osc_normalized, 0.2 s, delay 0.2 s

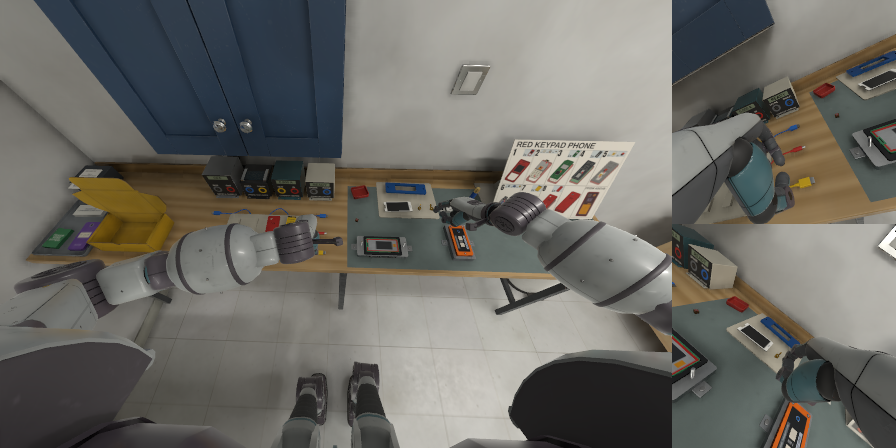R 560 -385 96, -1 0 -100, 98 17 -1, 0, tips 44 96 117, 40 136 150, 7 50 80. L 476 89 97, 1 -9 -100, -98 -21 1, 3, tips 24 -41 133, 26 -75 136, 9 -54 93. Base. Head 2 56. Camera 111 4 758, 56 2 -83, 3 -100 0

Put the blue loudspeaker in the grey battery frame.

[0.000, 0.000, 0.000, 0.000, 0.000, 0.000, 0.99, 0.000, 0.000, 0.000, 0.000, 0.000, 0.000, 0.000, 0.000, 0.000, 0.000, 0.000, 0.000, 0.000, 0.000, 0.000, 0.95, 0.000, 0.000, 0.000, 0.000, 0.000, 0.000, 0.000, 0.000, 0.000, -0.012, 0.047, 0.007, 0.000, 0.000]
